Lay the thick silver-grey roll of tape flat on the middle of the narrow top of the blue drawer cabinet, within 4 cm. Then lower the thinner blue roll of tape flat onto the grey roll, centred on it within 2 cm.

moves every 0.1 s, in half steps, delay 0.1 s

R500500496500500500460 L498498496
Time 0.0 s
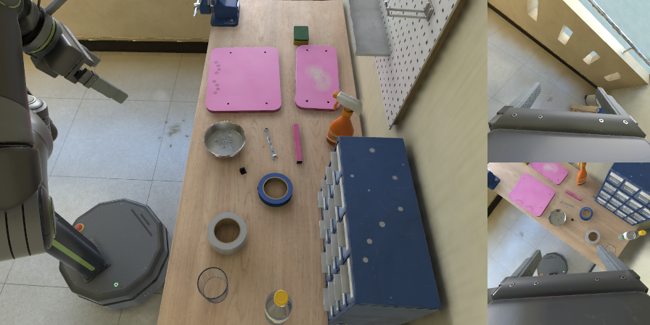C557 R437610369535590526560499420110e424600294 L308614586504573568586464535110e250598507

R506506503500500500460
R520514514500500498460
R539526528500498496500
R555538542
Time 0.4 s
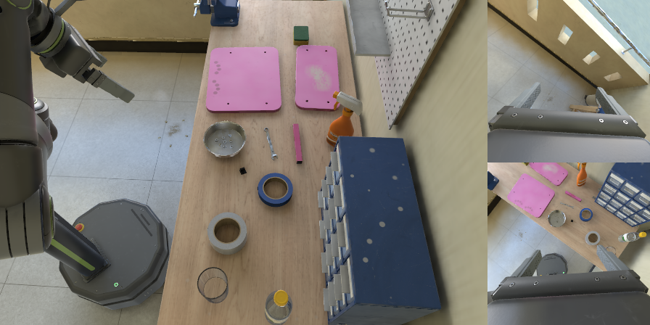C557 R442613373536590525560498420110e425599295 L308614586504573568586464535110e250597507

R566548551502496498500
R570552553504494500500
R572554551506494501460
R572556549508494501500
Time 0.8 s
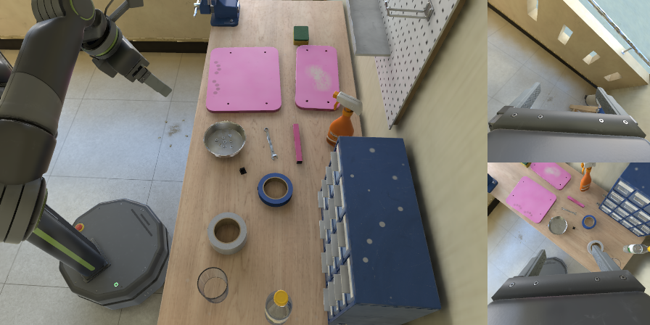C557 R458625385534590528563500422077e423590299 L308614586504573568586464535110e250597507

R571558545510494501500
R575560540510494501500 L498500496
R574564538510494499500
R572568537512494499500
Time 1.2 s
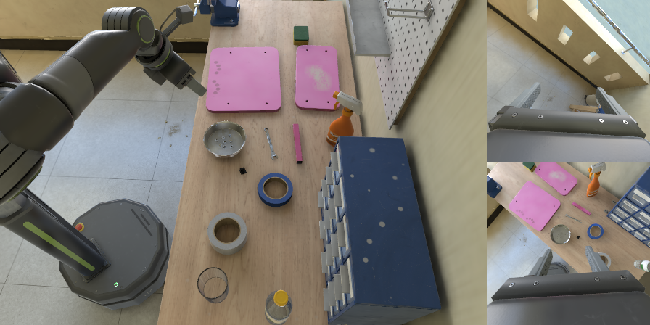C557 R474639395531588535567506426066e425579310 L308614586504573568586464535110e250597507

R568570533514494497500
R567574529513494495500
R561580522513496495500
R554586516515496494500
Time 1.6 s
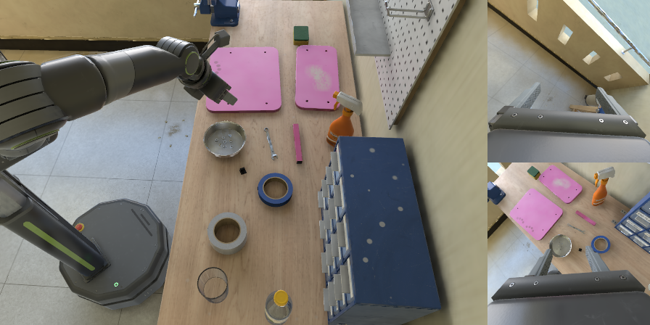C557 R489657402531584545570511430066e433575326 L308614586504573568586464535110e250598507

R539572508513498493500
R524550495509502493500
R511536489508504495500
R507532489506504495500
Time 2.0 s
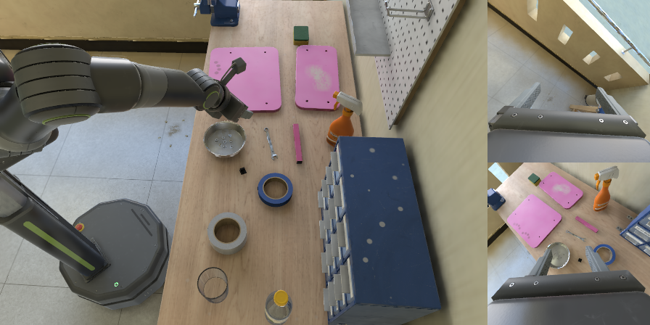C557 R495670403535579551570514430066e440578332 L308614586504573568587464535110e250598507

R505532489506502495500
R506536483506506495500
R507540471506510495500
R504542463503512494500e516528484 Le502496498
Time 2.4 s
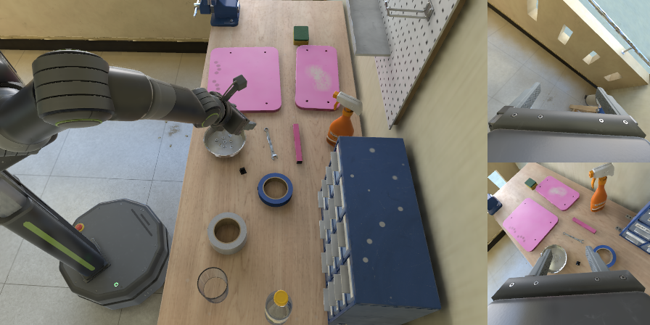C557 R497677400539576552568514428066e443581334 L308614586504573568586464535110e250598507

R499544452503516492500
R497548430501522492500
R493546416499526492500
R486546409499530492500
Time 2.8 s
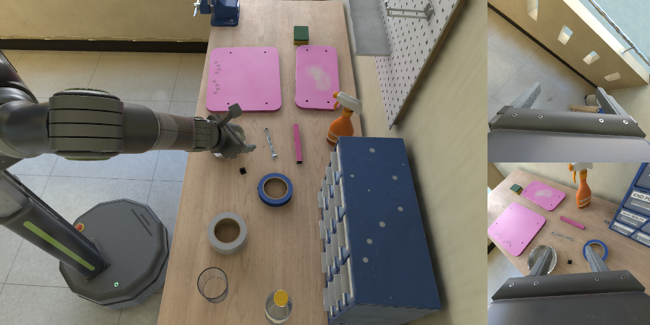C557 R497689386552572546556512418066e445593320 L308614586504573568586464535110e250598507

R480548410497532492500
R478548410495532492500e469598403
R480542424495530492500e450636391
R482538446498526496500
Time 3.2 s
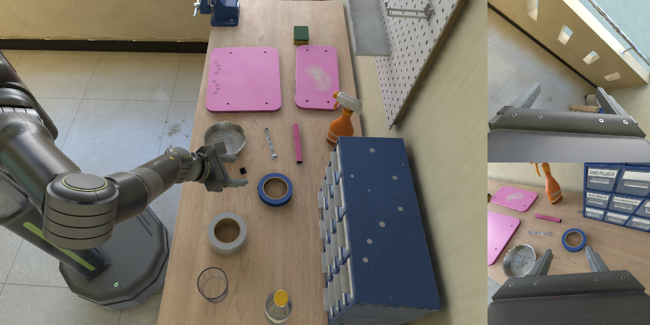C557 R493700368566569530535507407066e437618296 L308614586504573568586464535110e250598507

R481536458498522498500
R482538462498522496500
R482548466497528494500
R483556470497534494500
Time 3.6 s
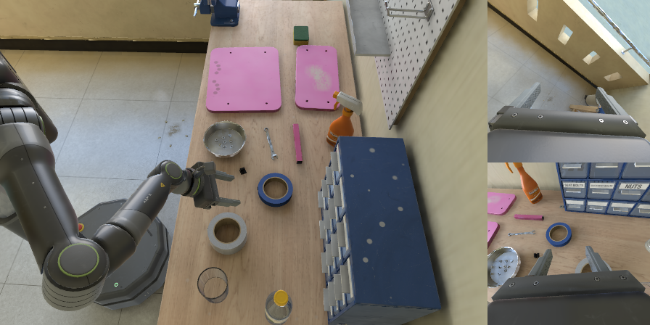C557 R490710359572568515517505402066e425649286 L308614586504573568587464535110e250597507

R484560478498536496500
R484560484498534496500
R487554487498530498500
R489544489496526498500
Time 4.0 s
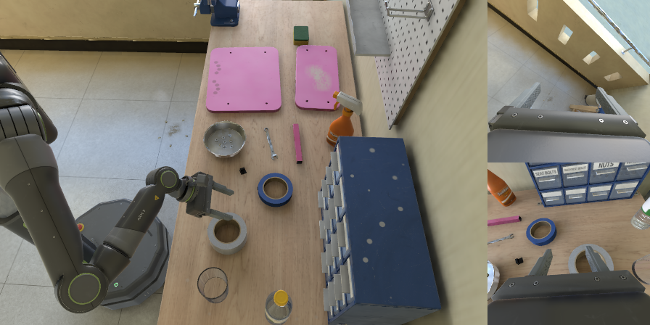C557 R487723356574567495492502400066e410685294 L308614586504573568586464535110e250597507

R491532493496520498500
R493520495498512498500
R495508494498506500500
hold
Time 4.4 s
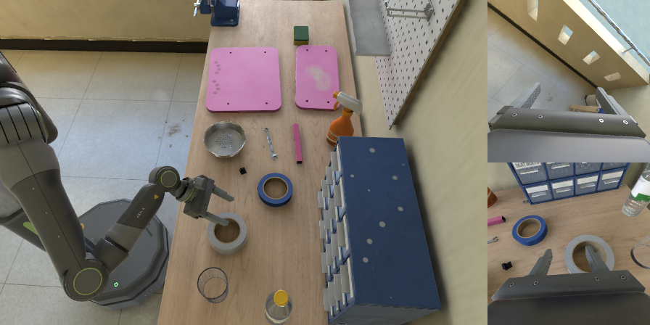C557 R485728355574566486481500402066e405695301 L308614586504573568586464535110e250597507

R500500498
hold
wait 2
R500498496
hold
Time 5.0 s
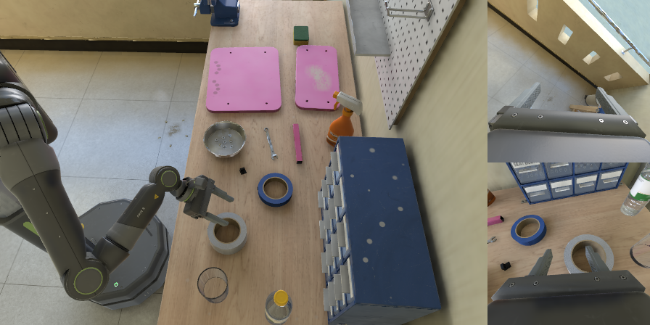C557 R485728355574566486481500402066e405696301 L308614586504573568586464535110e250597507

hold
R504512498
R510526495
R514536497
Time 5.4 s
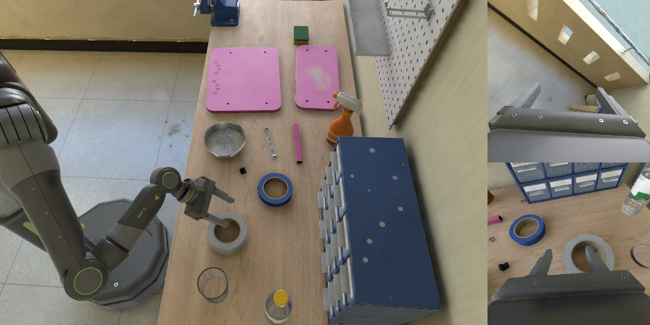C557 R487731354574566486481500402066e404697302 L308614586504573568586464535110e250597507

R514542497502498500500
R510538495
R506530495
R504522498
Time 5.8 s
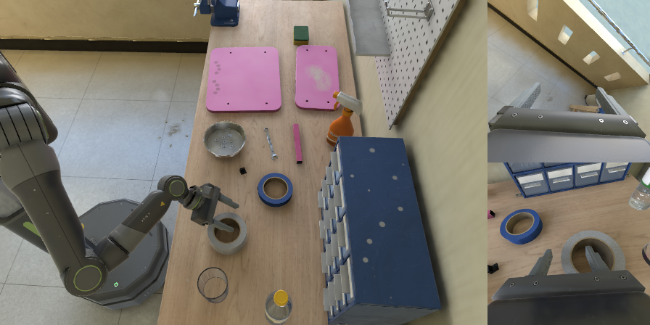C557 R489739354574566487482500402066e402701305 L308614586504573568586464535110e250597507

R504518498
R502510498
hold
hold
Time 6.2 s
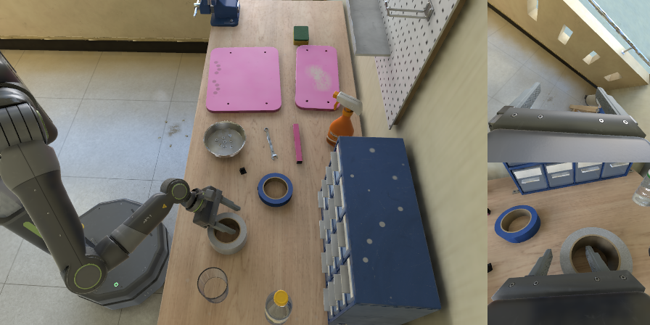C557 R490741354574566487482500402066e401702306 L308614586504573568586464535110e250597507

R498500498500500500460
R498500498500500500460
R500500498500500500460
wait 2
R500498498500500500460
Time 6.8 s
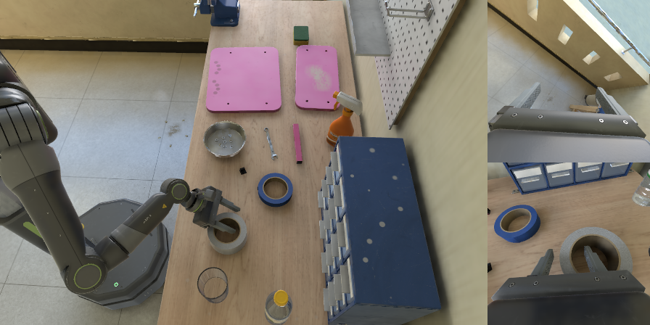C557 R490742354574566487482500402046e401702306 L308614586504573568586464535110e250597507

R498498498500500500461
hold
hold
hold
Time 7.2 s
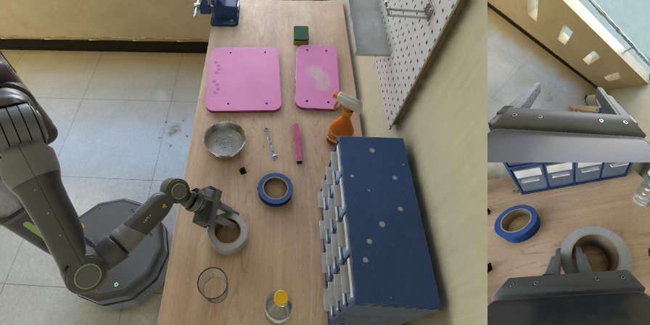C557 R490741354574566487482500402026e401702306 L308614586504573568586464535110e250597507

R500498496
R500484496
R502464498
R504442498
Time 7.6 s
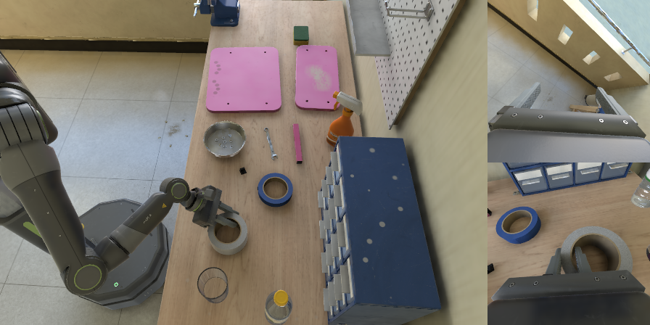C557 R490739353574566487482500402025e401701305 L308614586504573568586464535110e250597507

R508422497500500498500
R515408494
R523402493
R531402493
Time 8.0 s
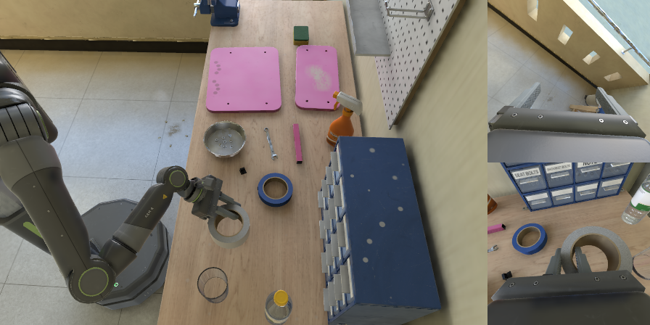C557 R492722353574566487482501402025e412689298 L308614586504573568586464535110e250597507

R535404492
R541404490
R545406489
R549408487
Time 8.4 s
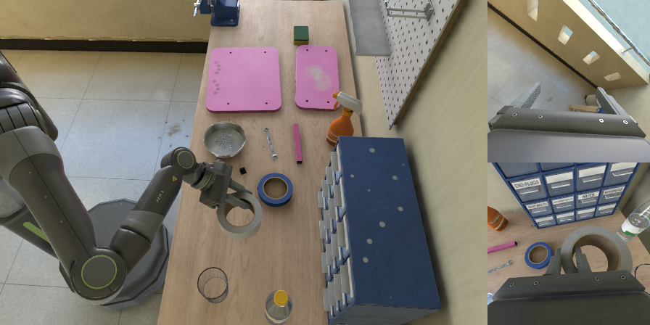C557 R501701351574566487482501402025e430660292 L308614586504573568587464535110e250597507

R555410486
R559414486498498498500
R561418485
R567420487e509430527
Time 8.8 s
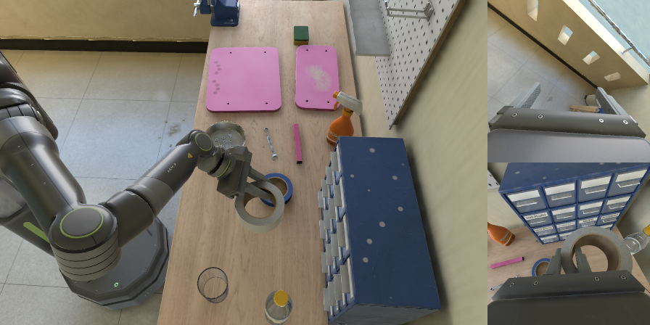C557 R516680349574566487482501402025e439615299 L308614586504573568587464535110e250597507

R571422484e505548491
R574430480
R578438480
R583446483498498498500
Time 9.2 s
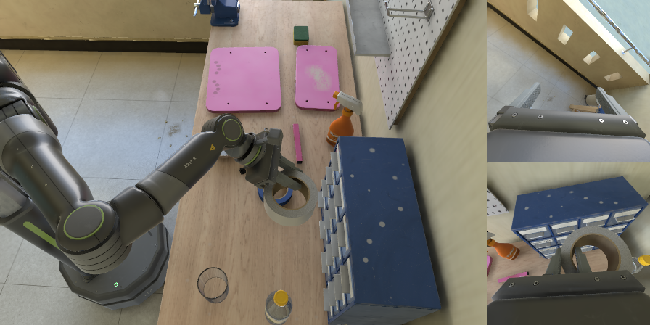C557 R531666346574566487482501402025e441625298 L308614586504573568586464535110e250598508

R585452489
R587458491
R589466488
R587476489
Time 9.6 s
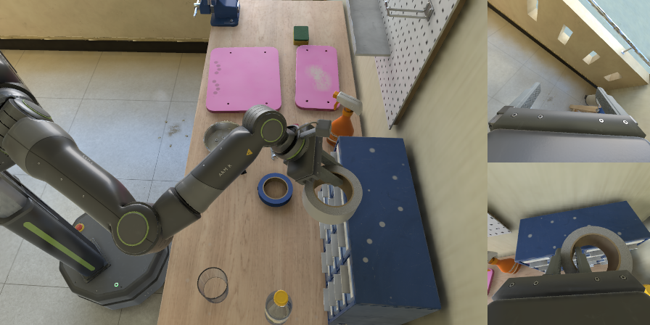C557 R555656343574566488484501401025e455648315 L309614586503573568587464535110e250598507

R579484490
R557492492
R536496494
R515496494
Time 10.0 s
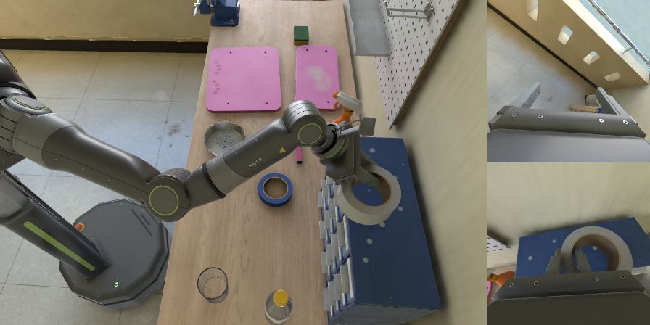C557 R569655342574566488484500401025e463648331 L309614586504573568587464535110e250598508

hold
hold
hold
hold
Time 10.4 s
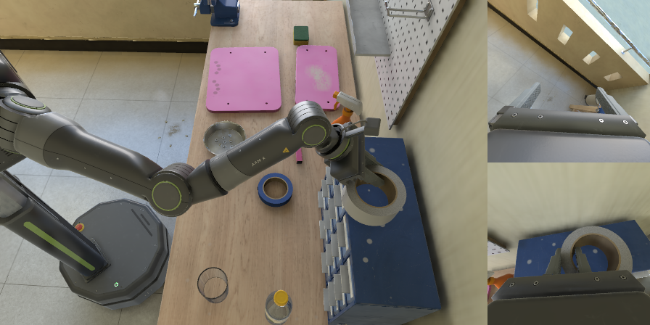C557 R569655341575565487483500401025e463648332 L309613586504573568587464535110e250598508

hold
hold
R494496501
hold
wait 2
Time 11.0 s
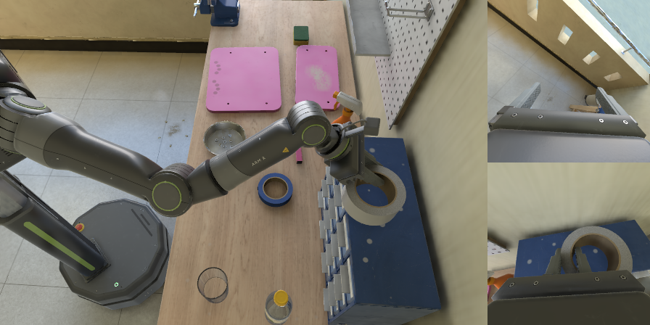C557 R569655342575565487483500401025e463649332 L309613586504573568587464535110e250598508

R508500499
R524504497
R534516498
R536526498500500500500
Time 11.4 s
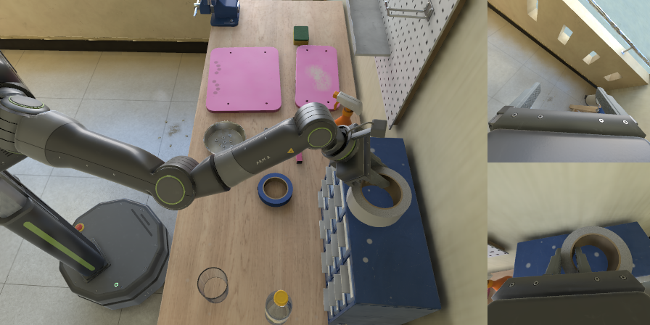C557 R573656341575565488483500401025e465648335 L309613586504573568587464535110e250598508

R526532499
R514532499
R504524498
R498514498
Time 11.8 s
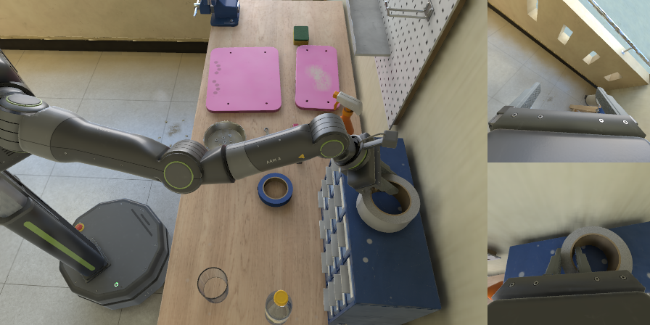C557 R580665341574566488483500401025e467646343 L309614586504573568587464535110e250598508

R496508498
R496504500500500500533
R496502500
hold
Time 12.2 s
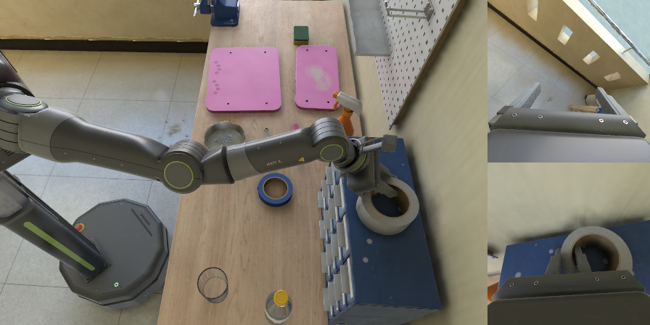C557 R580666341574566488483500401025e467646344 L309614586504573568587464535110e250598508

hold
R496500498
hold
hold
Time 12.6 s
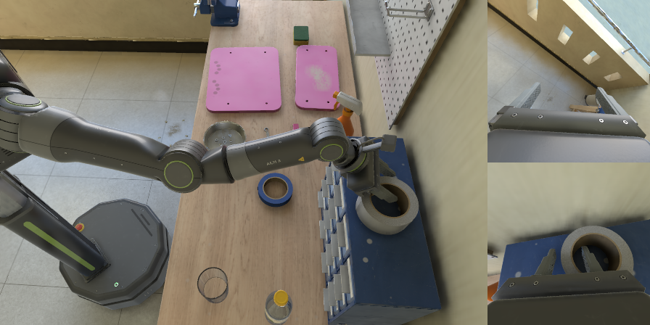C557 R580667341574566488483500401058e467647344 L309614586504573568587464535110e250598508

hold
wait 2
R488482499
R480464500
R466452502
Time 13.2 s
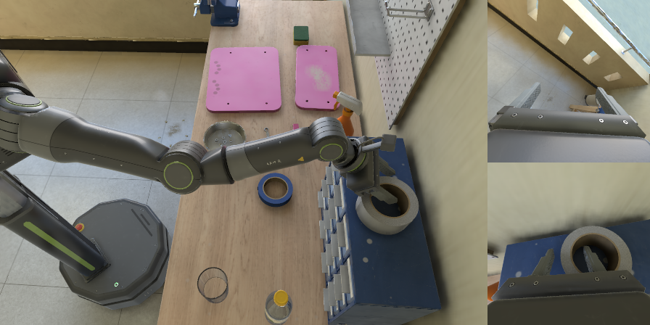C557 R579665341574566488483500401058e467647343 L309614586504573568587464535110e250598508

R448446504
R426452508
R409466512
R401492517500498500500
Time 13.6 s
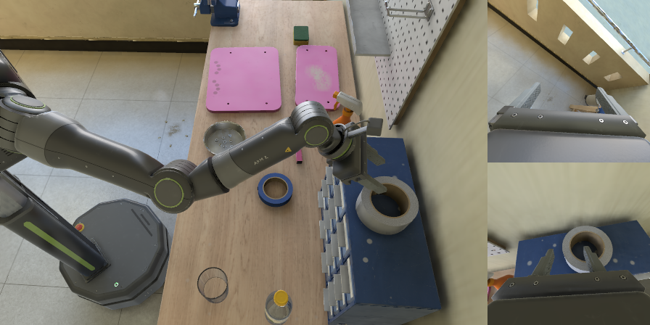C557 R568655342575565487483500401058e463649331 L309614586504573568587464535110e250598508

R402516523500496502508
R406536528
R413550533502496502500
R421560537502496504500
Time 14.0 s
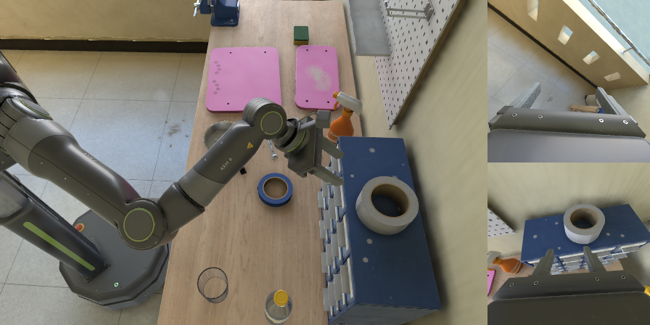C557 R545659349575565488485500401066e450647308 L308614586504573568586464535110e250598507

R430568538500496504500
R440574539500494502500
R446580540
R454584537502496504500
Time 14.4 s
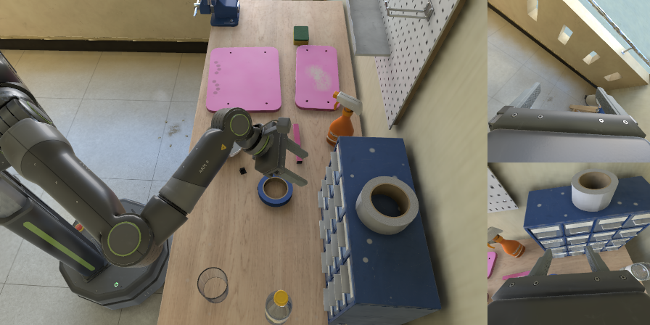C557 R532672356574566491488500401066e447650305 L308614586504573568586464535110e250597507

R461588532500494504500
R465592528
R471594527500496502500
R476596523500496502500
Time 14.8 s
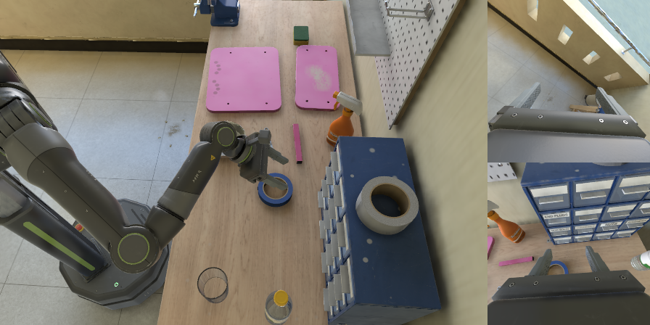C557 R522695365573568494492500400066e441675310 L308614586504573568587464535110e250598507

R480598518500496500500
R483600514500496500500
R487598511500496502500
R491594507
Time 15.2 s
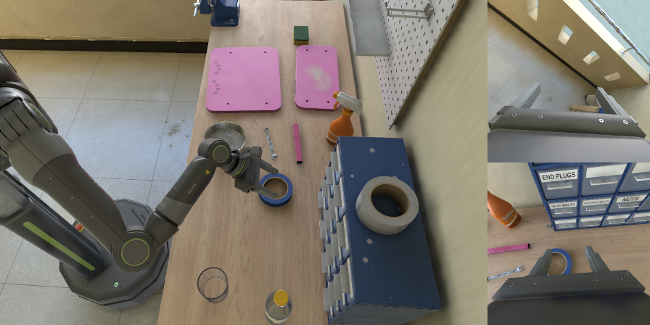C557 R519714369573568496495500400066e433689315 L308614586504573568586464535110e250598507

R494584505
R498562502
R498540498
R498518496
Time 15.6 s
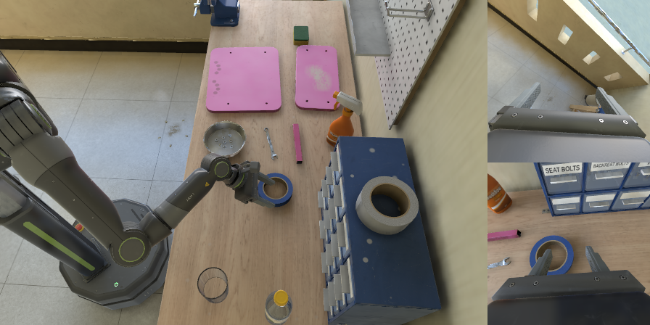C557 R518734371572569496496499400066e425701322 L308614586504573568586464535110e250598507

R498504498
hold
hold
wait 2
R502500496
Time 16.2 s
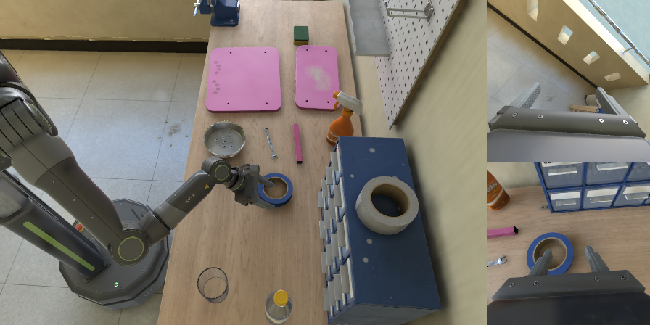C557 R518735371572569496496499400066e425701322 L308614586504573568586464535110e250598507

hold
hold
hold
R510512499502498500500
R518526498
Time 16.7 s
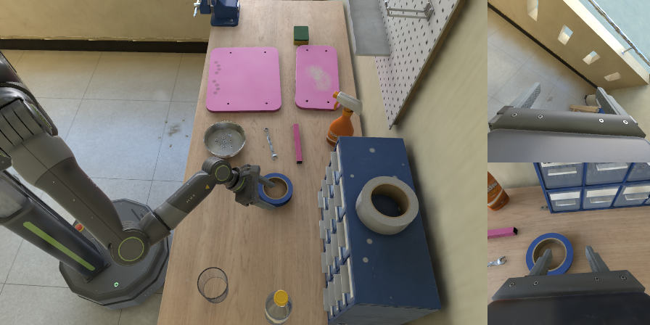C557 R518735370572569496496499400066e425701322 L308614586504573568586464535110e250598507

R518532498
R516530498
R512524499
R506520499
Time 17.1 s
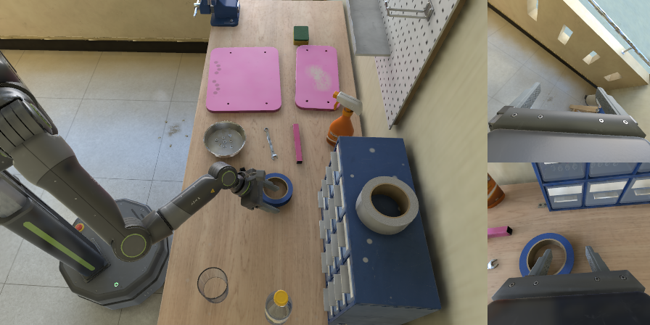C557 R523743370572569498496500400066e425703326 L308614586504573568586464535110e250598507

R502510498
R500502498
hold
hold
R500498498500500500460
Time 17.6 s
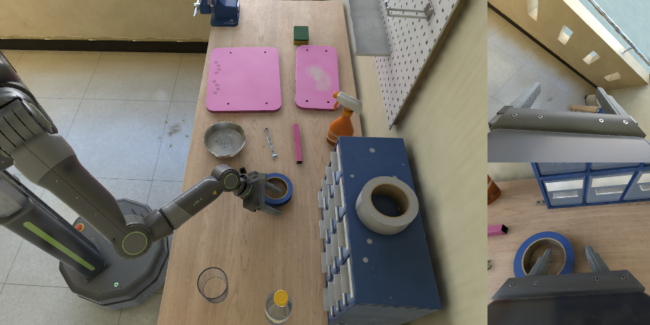C557 R523745370572569498496500400066e425704327 L308614586504573568586464535110e250598507

R500498498500500500460
R500498498500500500460
R500500498500500500460
R498500498500500500460
R498498498502500500467
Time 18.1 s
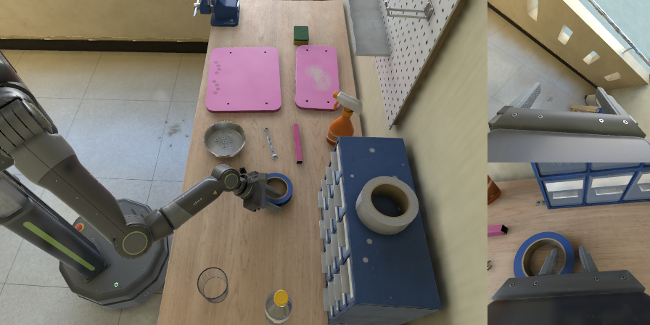C557 R523745370572569497496500400027e425704327 L308614586504573568586464535110e250598507

hold
R500498498500500500500
hold
hold
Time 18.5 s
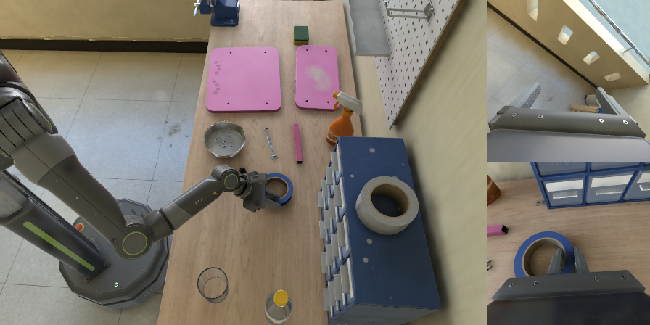C557 R523745370572569498496500400020e425703327 L308614586504573568586464535110e250598507

R500490498
R500474496
R501452492
R501432488500502500500
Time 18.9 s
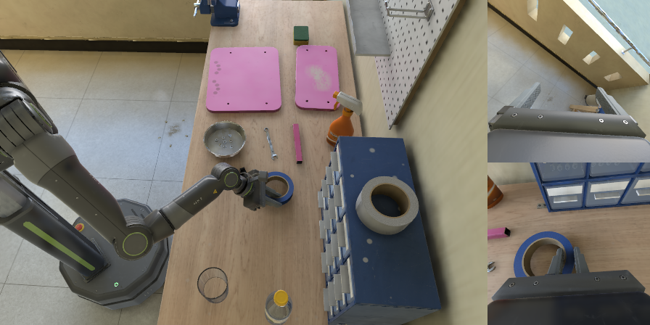C557 R523741370572569498496500400020e426702326 L308614586504573568586464535110e250598507

R500416482500504500500
R501406474500508500500
R503402468500512500500
R504400465500512500500
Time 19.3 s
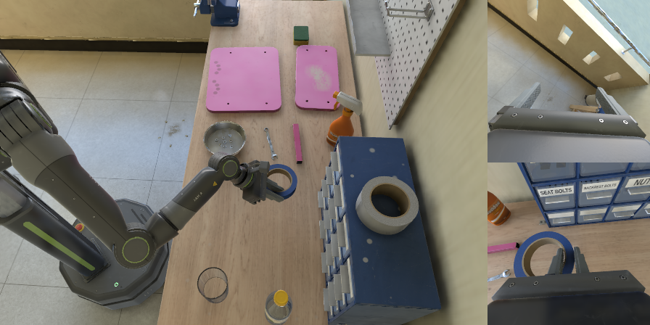C557 R524719364572569493491500400020e434689316 L308614586504573568586464535110e250598507

R504400463500514500500
R504404459502516500500
R505404455500516500500
R505406453500516500500
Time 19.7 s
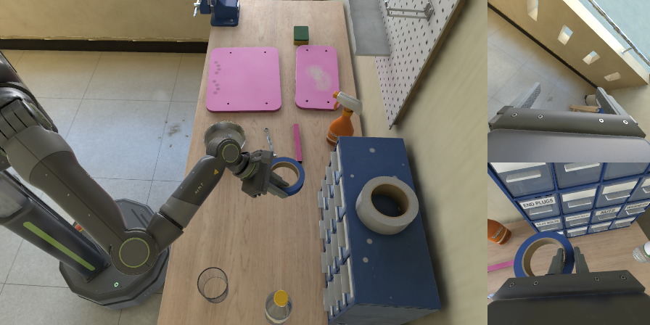C557 R525698356571569485479500402020e441670307 L308614586504573568587464535110e250598507

R507406453500516500500
R509408449500518500500
R512408446500518500500
R514410446500516500500
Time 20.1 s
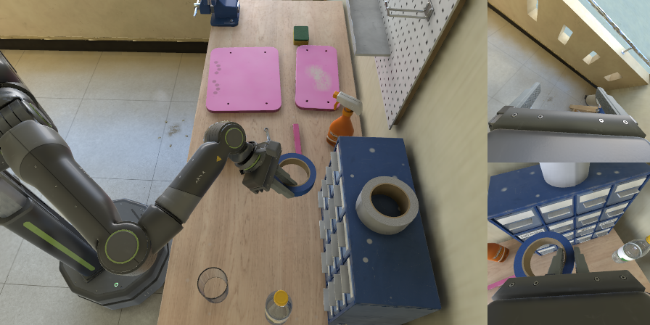C557 R528677345568569476467500406020e444648302 L308614586504573568586464535110e250598507

R516412444500516500500
R520414444500516500500
R528418443500514498500
R538424440500512498500
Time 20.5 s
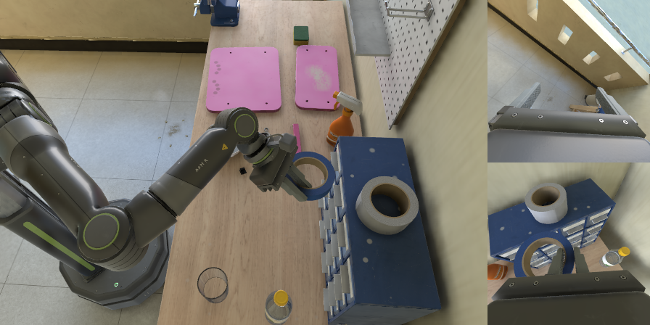C557 R533658333565569468456500410020e445632301 L308614586504573568586464535110e250598507

R546434443500510500500
R555450450500508498500
R554470462
R544488479
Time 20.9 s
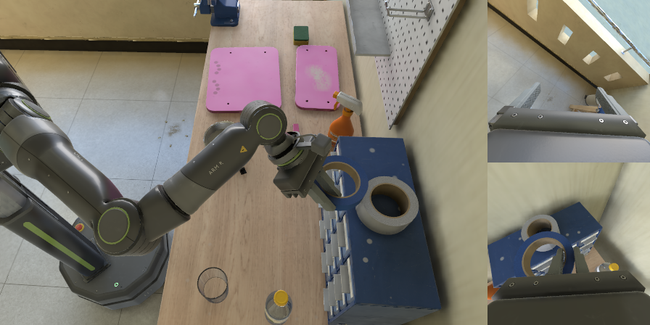C557 R544648322563570465451501413020e449635306 L308614586504573568587464535110e250598507

R525496491498500498500
R506498497
R496496498
hold
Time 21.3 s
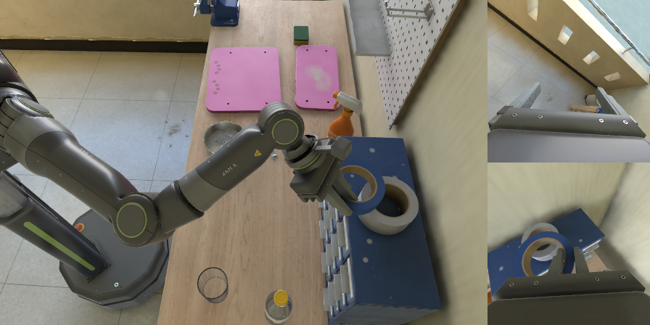C557 R549647321563569464450500413020e454640312 L309614586504573568587464535110e250598508

hold
R498500500
R502500500
R516500498
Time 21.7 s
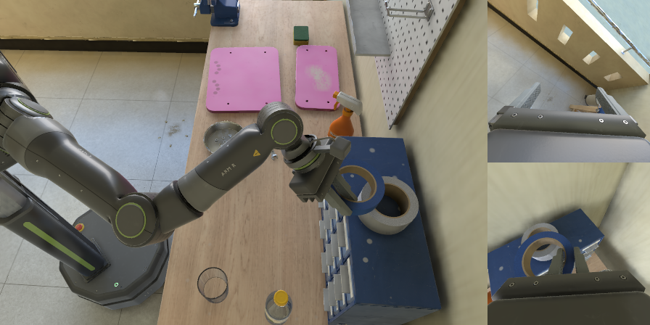C557 R549647321563569464450500413020e454640312 L308614586504573568587464535110e250598507

R536502496
R562510495
R578518498
R570530501
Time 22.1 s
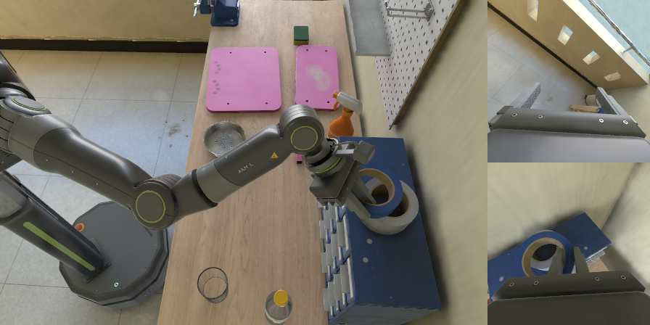C557 R563650319562570465450500413020e463643328 L308614586504573568587464535110e250598507

R552536500
R528530497500500498500
R508520497
R500512496
